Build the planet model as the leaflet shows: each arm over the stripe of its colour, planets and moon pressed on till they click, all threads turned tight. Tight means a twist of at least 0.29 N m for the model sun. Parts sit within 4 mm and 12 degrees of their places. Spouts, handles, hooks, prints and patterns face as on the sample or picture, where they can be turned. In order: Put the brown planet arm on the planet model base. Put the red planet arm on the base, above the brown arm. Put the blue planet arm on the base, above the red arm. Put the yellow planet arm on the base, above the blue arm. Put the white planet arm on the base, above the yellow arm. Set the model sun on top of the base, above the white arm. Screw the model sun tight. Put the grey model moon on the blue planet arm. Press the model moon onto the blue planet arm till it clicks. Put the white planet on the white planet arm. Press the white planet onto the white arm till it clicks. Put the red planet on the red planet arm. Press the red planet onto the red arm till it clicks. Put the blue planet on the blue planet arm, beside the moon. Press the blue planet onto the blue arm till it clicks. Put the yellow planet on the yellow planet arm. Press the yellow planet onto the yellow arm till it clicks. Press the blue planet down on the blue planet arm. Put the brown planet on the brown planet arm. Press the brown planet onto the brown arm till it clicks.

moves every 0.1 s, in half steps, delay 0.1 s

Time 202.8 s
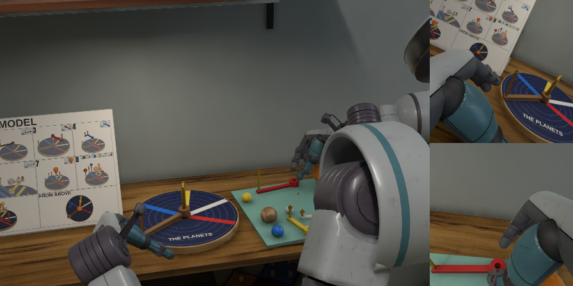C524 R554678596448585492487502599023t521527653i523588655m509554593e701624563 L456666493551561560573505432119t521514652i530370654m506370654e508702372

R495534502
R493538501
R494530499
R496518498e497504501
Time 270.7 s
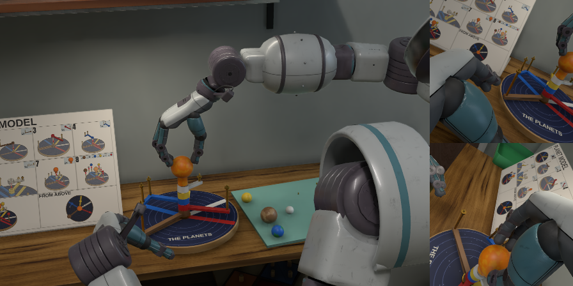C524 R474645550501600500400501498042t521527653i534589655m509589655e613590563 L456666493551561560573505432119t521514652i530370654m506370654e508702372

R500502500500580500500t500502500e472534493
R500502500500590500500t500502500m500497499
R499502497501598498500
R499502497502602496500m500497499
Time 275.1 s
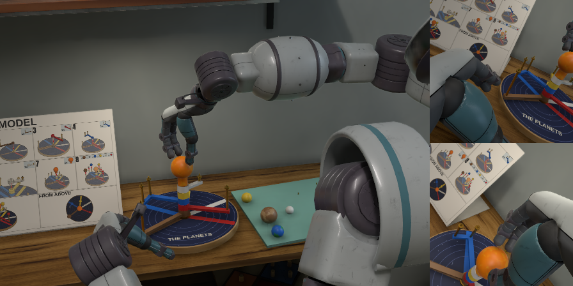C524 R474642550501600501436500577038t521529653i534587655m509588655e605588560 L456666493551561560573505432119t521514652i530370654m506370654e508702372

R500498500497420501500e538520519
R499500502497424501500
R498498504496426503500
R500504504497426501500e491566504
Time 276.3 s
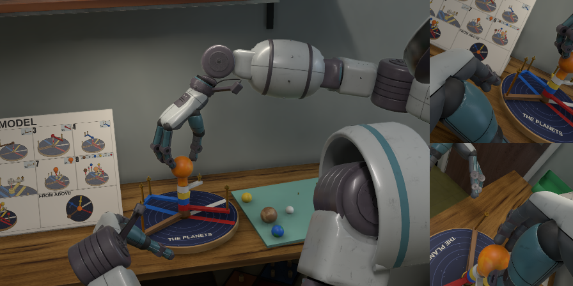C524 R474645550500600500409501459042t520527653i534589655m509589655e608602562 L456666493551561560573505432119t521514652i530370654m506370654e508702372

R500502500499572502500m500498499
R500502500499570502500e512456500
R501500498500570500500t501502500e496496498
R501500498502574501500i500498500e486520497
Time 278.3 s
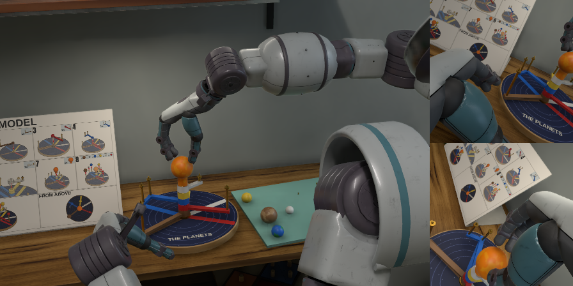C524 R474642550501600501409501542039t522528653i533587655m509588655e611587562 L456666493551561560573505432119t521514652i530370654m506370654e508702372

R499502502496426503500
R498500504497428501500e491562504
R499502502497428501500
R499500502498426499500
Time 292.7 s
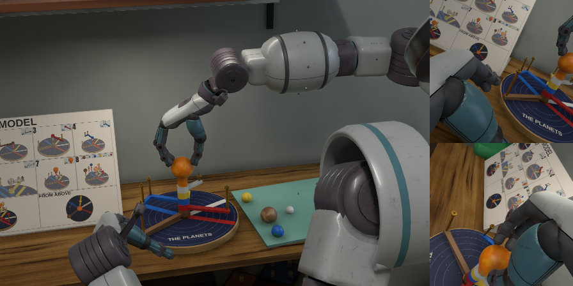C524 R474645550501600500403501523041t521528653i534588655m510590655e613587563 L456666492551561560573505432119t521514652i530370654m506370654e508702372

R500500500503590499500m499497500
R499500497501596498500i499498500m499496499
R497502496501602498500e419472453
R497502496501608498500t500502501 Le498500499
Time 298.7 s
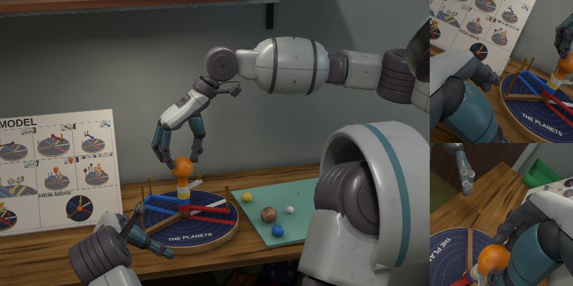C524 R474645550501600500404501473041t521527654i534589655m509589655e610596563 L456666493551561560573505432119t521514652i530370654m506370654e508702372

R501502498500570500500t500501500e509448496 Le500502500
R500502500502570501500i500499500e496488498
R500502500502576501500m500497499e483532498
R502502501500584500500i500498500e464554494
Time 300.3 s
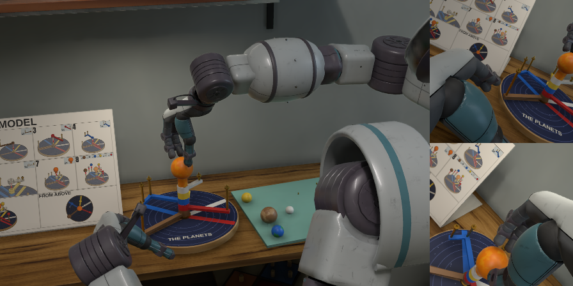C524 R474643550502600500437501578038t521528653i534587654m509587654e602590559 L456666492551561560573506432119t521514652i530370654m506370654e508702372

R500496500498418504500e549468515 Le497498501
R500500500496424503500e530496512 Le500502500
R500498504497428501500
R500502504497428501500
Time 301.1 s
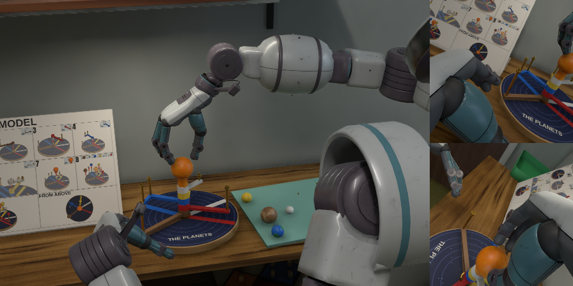C524 R474643550500600501404500472039t521528653i534588654m509588654e610599563 L456666493551561560573505432119t521514652i530370654m506370654e508702372

R498512499498474499500e480504491
R498516499500516500500e518464505
R503512499500548500500e536446513
R503502499500566500500e540434511
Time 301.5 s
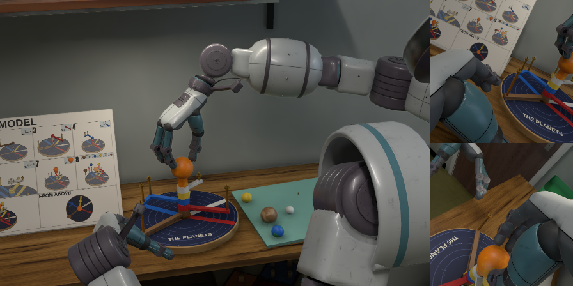C524 R474645550500600500412500452040t521527653i534588654m509588654e607600562 L456666493551561560573505432119t521514652i530370654m506370654e508702372

R501502498500572500500
R500502500499570502500t500502500m500498500
R501502498499568502500e510468499 Le498500499
R502500501502568501500i500499500m500498500e499510502
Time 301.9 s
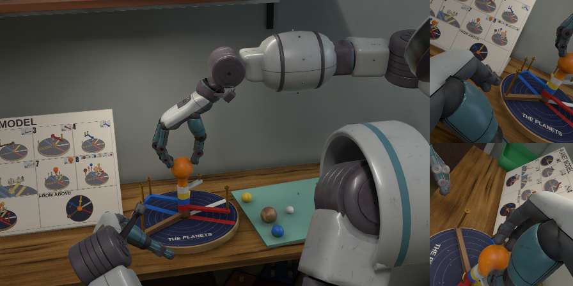C524 R474645550501600500400501500041t521527653i534588654m509589654e613585562 L456666492551561560573505432119t521514652i530370654m506370654e508702372

R502502501502574501500e484540500 Le498502499
R500500500500582500500t501501499e467534493 Le500502500
R498500499500590500500i500498500m500497499
R497500496501598498500
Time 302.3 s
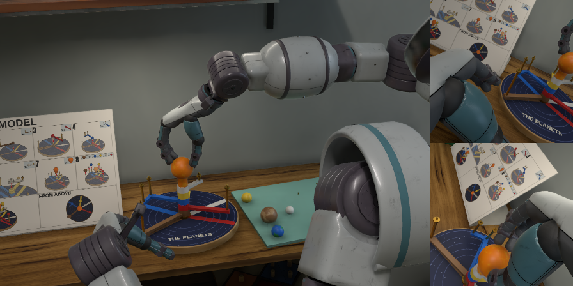C524 R475645550500600499414501552041t521528653i534589655m509589655e610590562 L456666493551561560573505432119t521514652i530370654m506370654e508702372

R498500495503604499500m500497500e413468450
R497502496504608497500i499498500
R499500497502596496500m499497500e408488440
R499490497501546498500
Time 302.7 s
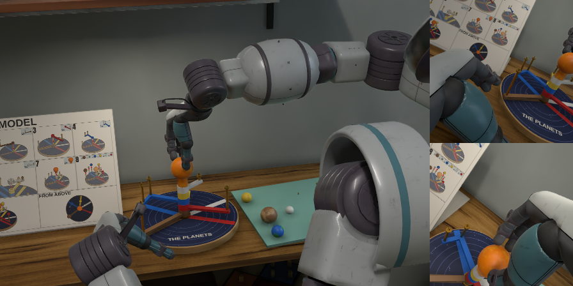C524 R474645550499600499473501596039t521528653i534587655m509588655e594586553 L456666493551561560573505432119t521514652i530370654m506370654e508702372

R499484497501486498500t500501501
R503486499501434498500i500500499m500498499
R504494502501406498500i500501500m500500499e582506550
R504500502500398500500m501502500 Le499498497
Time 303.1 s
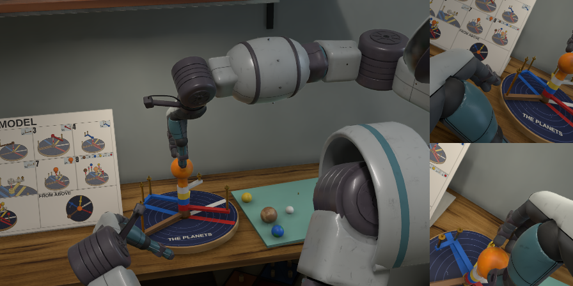C524 R474642549501600500472500596037t522529653i533586654m508586655e593585553 L456666492551561560573505432119t521514652i530370654m506370654e508702372

R502500501499400502500t500499499e581518544
R502498501499408502500t500499500e563524535
R501502503497418501500e548512524
R499502502497422501500e534516517
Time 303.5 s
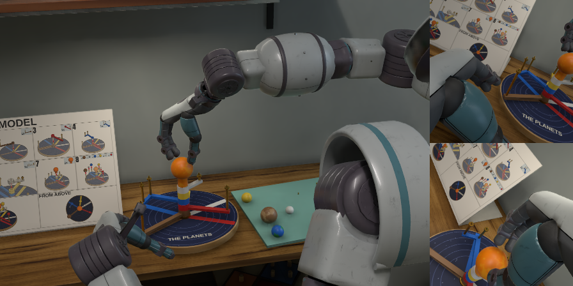C524 R474642550501600501420500560039t522528653i533587655m509587654e609587561 L456666493551561560573505432119t521514652i530370654m506370654e508702372

R498498504499424502500e523526513
R499504502497426501500e507542508
R498498504497428501500
R499502502497428501500
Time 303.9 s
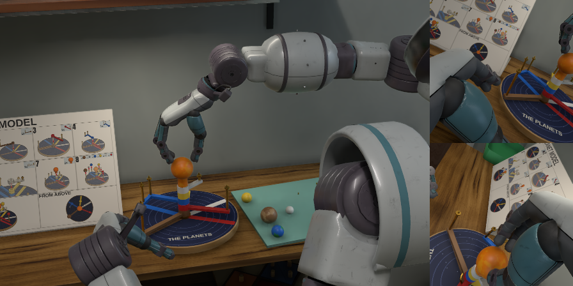C524 R474643550501600502400501500039t522528654i533587655m509588655e613591564 L456666493551561560573505432119t521514652i530370654m506370654e508702372

R500504500497426501500
R498504499498428499500e447546480
R498510499498464499500e472510489
R498516499498510499500e505486503
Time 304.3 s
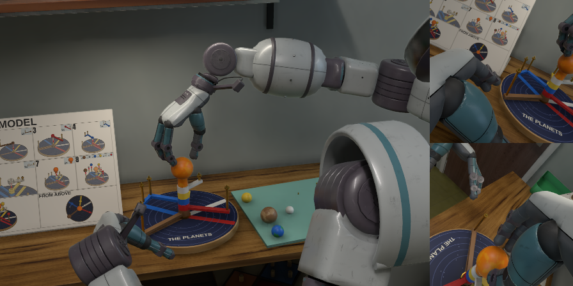C524 R474643550500600501414500449039t522528654i533587655m509588655e606604562 L456666493551561560573505432119t521514652i530370654m506370654e508702372

R503510499500544500500e533470514
R503502499500562500500e541446513
R503502499500570500500
R500502500500572500500t500502500i501499500
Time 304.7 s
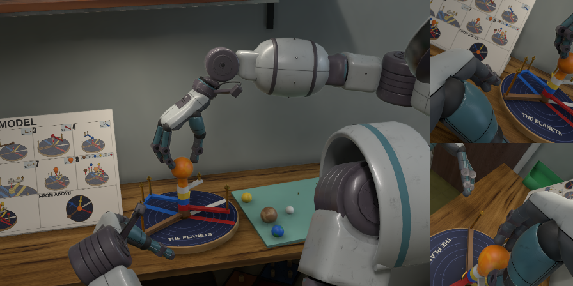C524 R474645550500600500404500471042t521527654i533588655m509589655e610597563 L456666493551561560573505432119t521514652i530370654m506370654e508702372

R501504498500570500500e512454500
R502502501500570500500t500501499m499498499e500494500 Le497500501
R502500501502574501500t500501499e485530498
R500500500502582501500i499499499e470536493
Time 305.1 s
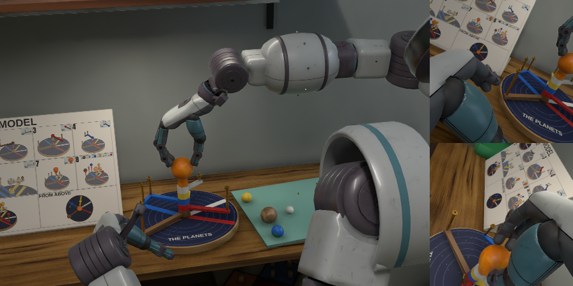C524 R474645550501600500403501523041t521528654i534588655m509590655e613588563 L456666492551561560573505432119t521514652i530370654m506370654e508702372

R498500499502590501500t500501500m500497499
R499500497500598500500
R497500496501604498500m500498500e418472455
R497502496502608496500
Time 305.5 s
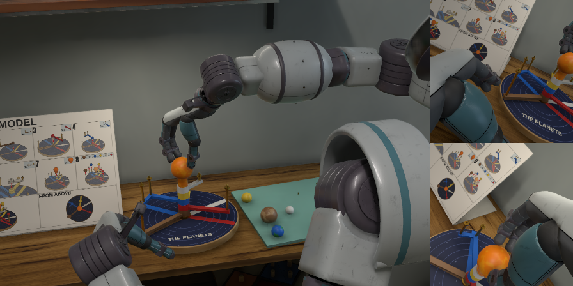C524 R475645550499600499436501577040t521528653i534588654m509588654e604591560 L456666493551561560573505432119t521514652i530370654m506370654e508701372

R497500496502602496500e402490437
R499490497504552497500t501501500i500499500
R501482498504492497500
R504486500501438498500e549494531
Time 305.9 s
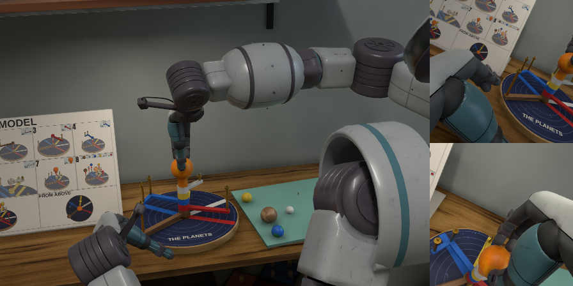C524 R474644550500600499494500600039t521528653i534587654m509588655e588588550 L455666492551561560573505432119t521514652i530370654m506370654e508702372

R504494502500406500500i500501500m501501500e581506552
R503500504500394500500t500499500
R501500503500394500500e585502545
R500500500499402502500e569482529 Le499498502
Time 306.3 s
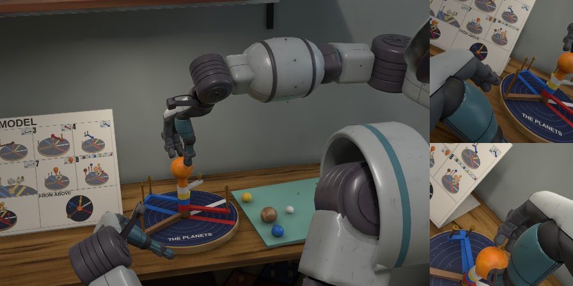C524 R474643550501600501439500580039t522529653i534588654m509587654e602589558 L456666493551561560573505432119t521514652i530370654m506370654e508702372

R502496501497414501500
R502500501497420501500e533528518
R500502504496424503500
R498500504496426503500e502554508
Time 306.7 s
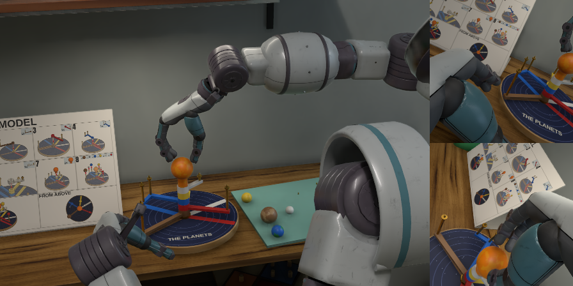C524 R475643549502600501405501532040t522528653i534588654m510588654e612589563 L456666492551561560573506432119t521514652i530370654m506370654e508702372

R498504504497428501500
R499502502498426499500
R498504499498424499500
R498502499498430499500e446542477
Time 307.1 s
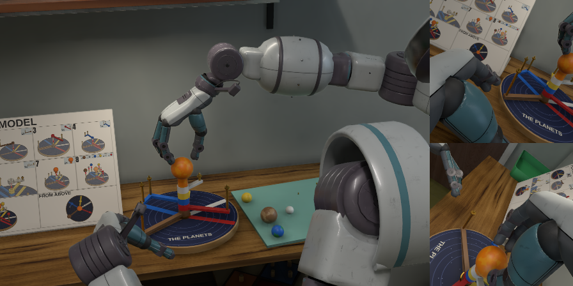C524 R475643550500600501404500471040t522528653i534588654m510588654e610601563 L456666493551561560573505432119t521514652i530370654m506370654e508702372

R498502499498458499500
hold
R501500498500498500500
hold
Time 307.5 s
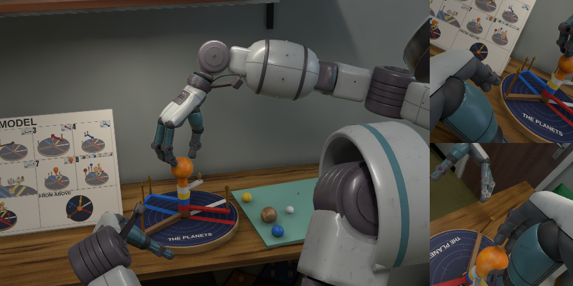C524 R474643550500600500419500442040t522528653i534588654m510588654e603607560 L456666493551561560573505432119t521514652i530370654m506370654e508702372

R500502500500504500500e505490503
R500512500500516500500e516480509
R500520500500532500500e529478514
R502514501500550500500e537468516
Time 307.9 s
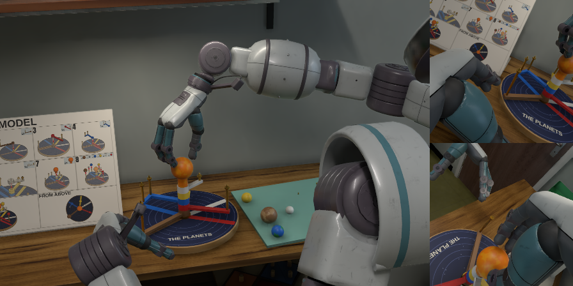C524 R474644550500600500417500444040t522528653i534588654m510588654e605605561 L456666493551561560573505432119t521514652i530370654m506370654e508702372

R503506499500564500500t500501500e544452515
R503502499500570500500i500499501m499498500
R503502499499572502500t500503500
R500502500499570502500i500498500e512464500
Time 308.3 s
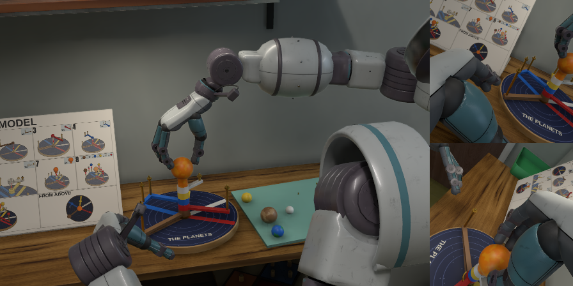C524 R474646550501600500401501487043t521527653i534589655m509590655e612595564 L456666492551561560573505432119t521514652i530370654m506370654e508702372

R500502500500570500500i500497500m500497500e492506498
R500504500500578500500e475536495
R500502500502588501500m500496499e466518488
R501502498503594499500t501503500i499497499
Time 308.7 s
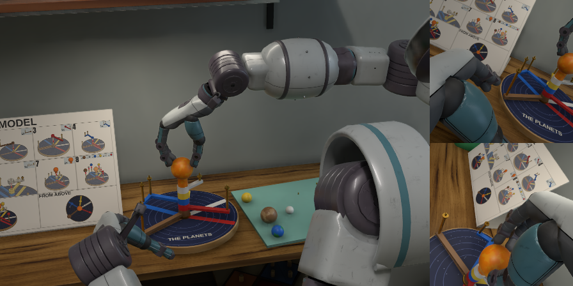C524 R474646550500600499408501539042t521527653i534589655m509590655e611594563 L456666493551561560573505432119t521514652i530370654m506370654e508702372

R499502497501600498500m500496499e425470461
R499502497501606498500m500496499
R499502497502610496500i499497499e403478440
R499498497502588496500t500504499i499497499
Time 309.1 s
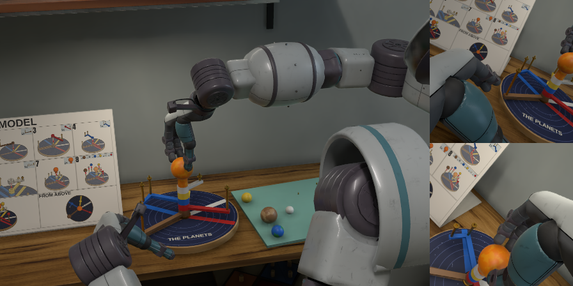C524 R474646550499600499458501591041t522527654i534588655m509589655e598591557 L456666493551561560573505432119t521514652i530370654m506370654e508702372

R499486497504534497500i499497499
R501482498501474498500m500496499
R503486499501426498500i500498500m500496498e561496538
R504496502501400498500t500499500i501501501m500499499e586510552
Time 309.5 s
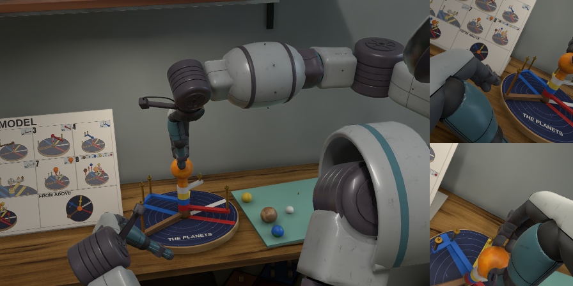C524 R474643549500600500484500599036t522530653i533586654m509586654e590588551 L456666492551561560573505432119t521514652i530370654m506370654e508702372

R504500502500390500500t500498501i501502501m500502501e590518552
R501500503499394502500m500503501e583490539 Le499502502
R501500503499406502500t500499500e562488528
R502496501496418503500e544504520
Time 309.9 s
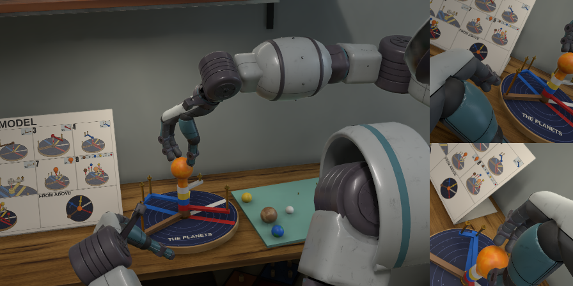C524 R475643550502600501421501561038t522529654i534587655m509586654e607588561 L456666493551561560573505432119t521514652i530370654m506370654e508702372

R500500500496424503500
R498498504497424501500e512550511
R500504504497426501500
R498500504497426501500
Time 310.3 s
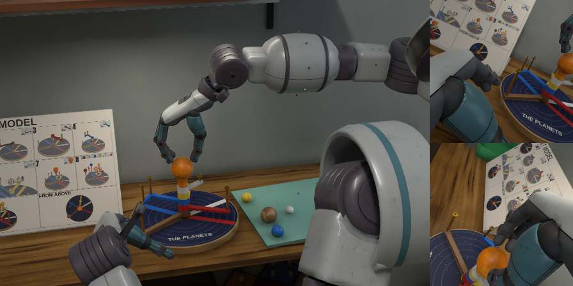C524 R475643549501600501401500514038t522529653i534587655m509587654e613593564 L456666492551561560573506432119t521514652i530370654m506370654e508702372

R499502502498424499500
R498502499498424499500e450548479
R498508499498448499500e466520483
R498518499498492499500e496486498
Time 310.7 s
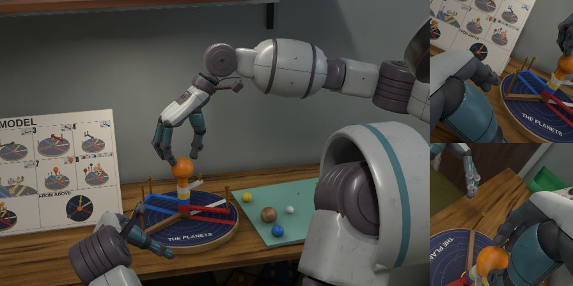C524 R474643550500600501412500453038t522529653i534587655m509587654e606605562 L456666493551561560573505432119t521514652i530370654m506370654e508702372

R500518500500532500500e528448511
R503508499500556500500e542430514
R503504499500566500500e540438511
R500506500500570500500
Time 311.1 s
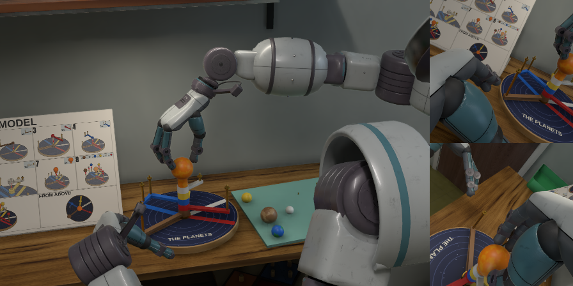C524 R474645550500600501408500460041t521527653i534588655m509588654e610597563 L456666493551561560573505432119t521514652i530370654m506370654e508702372

R500504500500570500500e517444498
R502502501500570500500t500502500e507476499
R502502501499572502500i499498499m500497500e494514499 Le501498498
R500502500502578501500t500502500e480528496
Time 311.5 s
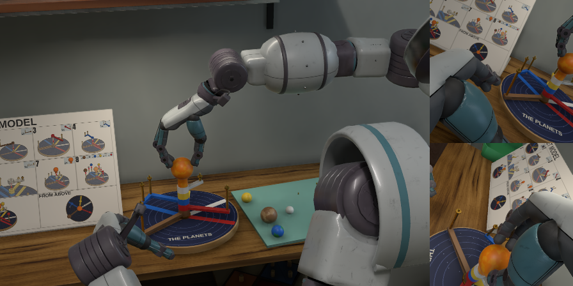C524 R474646550501600500401501516042t521527653i534589655m509590655e613587563 L456666492551561560573505432119t521514652i530370654m506370654e508702372

R500502500502586501500t500502500
R499502497501594498500t500503500m500496499
R499502497501602498500e426464457
R499502497503606499500i499497500
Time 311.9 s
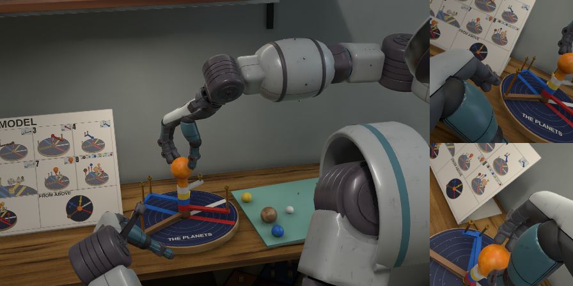C524 R474646550500600499423500564042t521527654i534589654m509589655e606588560 L456666493551561560573505432119t521514652i530370654m506370654e508702372

R497502496503610499500e398488437
R497496496501580498500i500497500m500496499
R499484497502522496500t501504499
R503480499502468496500e525482512
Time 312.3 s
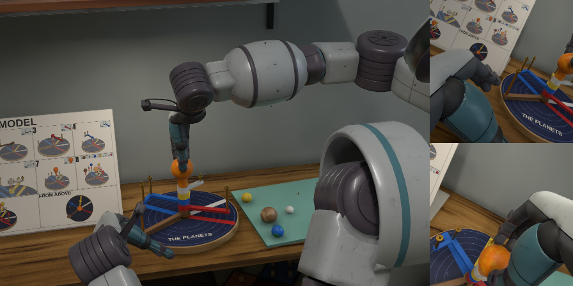C524 R474645550499600499493501600041t521528654i533588655m509589655e589585550 L456666493551561560573505432119t521514652i530370654m506370654e508702372

R503486499501432498500e559490535
R504496502500416500500t500498500i500501500m500501500e574512548
R501500503499412502500i500502500m500502500
R501502503499412502500e573530542
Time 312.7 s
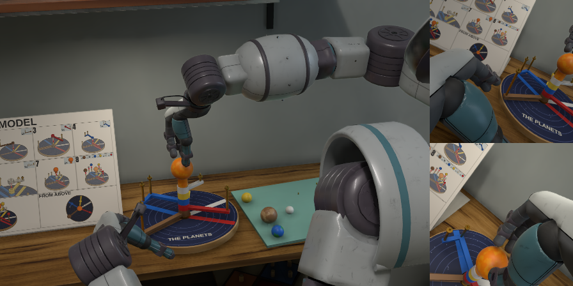C524 R474642549501600501454500589035t521530653i533586654m509585654e598583555 L456666492551561560573506432119t521514652i530370654m506370654e508702372

R502502501499410502500m500501500
R500500500499414502500e551532528
R499500502497420501500e538524519
R498502504497434501500e519518511
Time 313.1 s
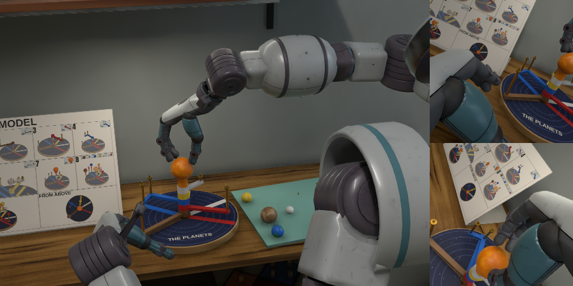C524 R475643549501600501410501543039t521529653i533588654m509587654e611590562 L456666493551561560573505432119t521514652i530370654m506370654e508702372

R499512502496474503500
R499522502497520501500
R500514500499556502500e486516497
R501506498500576500500e471518491
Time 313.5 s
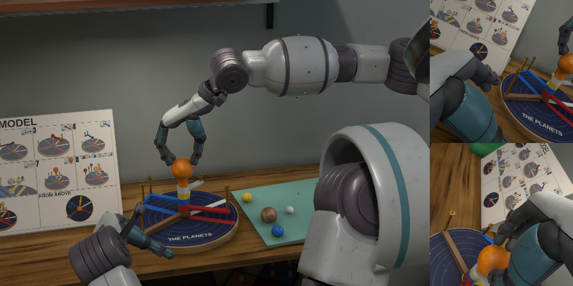C524 R474645550501600500403501524040t521528653i533588654m509588654e613591563 L456666493551561560573505432119t521514652i530370654m506370654e508702372

R501504498500586500500i500499500m500499500
R498502499500590500500e439470469
R499500497503590499500i500497500m500497500 Le503494499
R499502497503590499500t501502500
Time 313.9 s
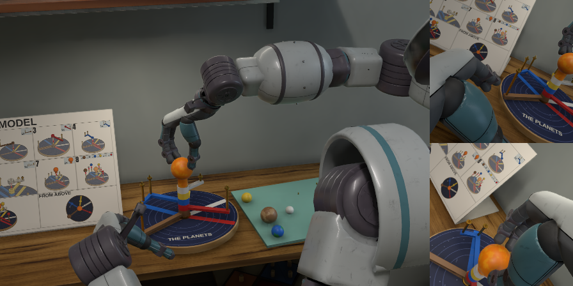C524 R474646550500600499433501574042t521527653i534589655m509589655e605591560 L456666493551561560573505432119t521514652i530370654m506370654e507703372

R499500497501590498500
R499506497499584497500m500498500e418488446
R499502497502554496500m500497499
Ri499497500
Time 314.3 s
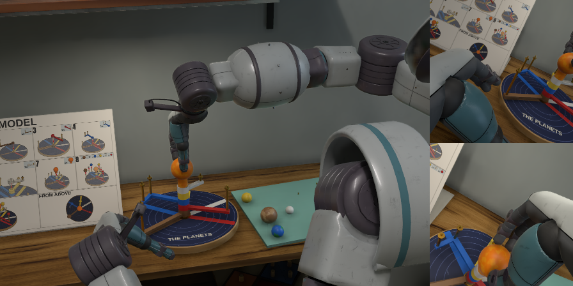C524 R474646550499600499491501600041t521527653i534588655m509589655e590587550 L456666493551561560573505432119t521514652i530370654m506370654e508702372

R501502498501504498500t502503501m500496499
Rt502503500i499497499
R501500498500498500500t501501500i499499499m500498499 L505498503
R499494497501486498500t501497500i499503499m500502499 L528490520500504496500
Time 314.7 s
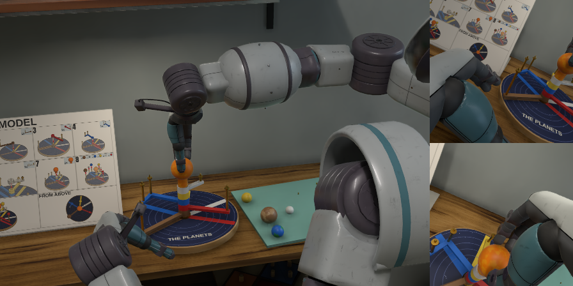C524 R474646550500600500500500600041t522527654i534588655m509589655e587586548 L456666493551561560573505432119t521514652i530370654m506370654e508702372

R500488500501470498500t501492500i499508500m500506499e526486514 L556484540499508493500
R502488501500444500500t500489499i499512499m499511499e549492531 L569502549498508492500
R504494502497420501500t499489499i500511500m500511500e572504547 L567530548498508492500
R503498504497408501500i501506500 L556556540499508493500
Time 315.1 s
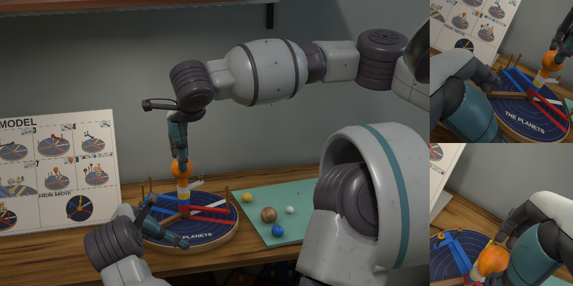C524 R474644549501600501476500597056t522520654i533597654m509595654e592584552 L466665499556560557570502429119t521514652i530370654m506370654e506702374

R501500503499406502500t499497500e579528548 L543568530499508493500
R499500502499408502500 L523558517
R500500500499410502500e559524530 L510540508
R502500501497416501500e545496518 L504528502e515502497
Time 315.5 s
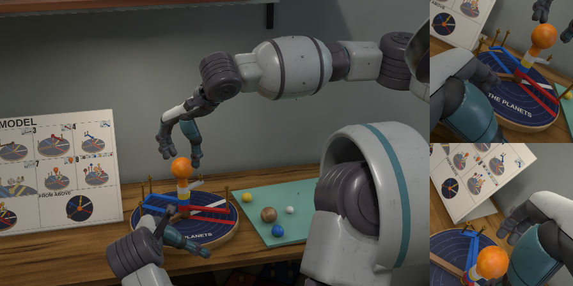C524 R474644550502600501420501561069t521513653i534602654m509602654e607589561 L475677506562557554567498425119t521514652i530370654m506370654e513706375

R501498503497422501500e528500511 L502522501e515508502
R498498504496426503500e513528509 L500520500
R497502505497428501500 L499516502
R497502505497428501500 Lm496501501
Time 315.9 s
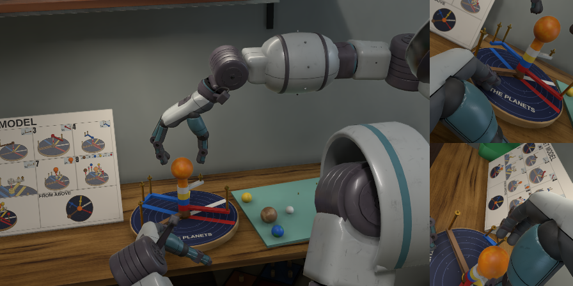C524 R475644549501600501400501505069t521513653i534602654m509602654e613590563 L476681506561557555567500426119t521514652i530370654m510369654e517708375

R498504504497426501500e465564492 L499510502496502495500
R496504503498424499500 Lm495501501
R496508500498440499500e450536479 L501510503m494501501
R495520497498470499500e475512488
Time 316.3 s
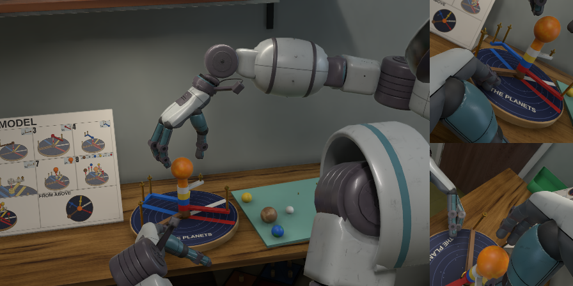C524 R475644550500600501409500459069t521513653i534602654m509602654e607603562 L476681506561557556567501426119t521514652i530370654m510370654e518708375

R497528501e495498497 Lm493501501
R498530499e500494500
R498524499e502496501 Lm492501501
R497512501 Lm492501501
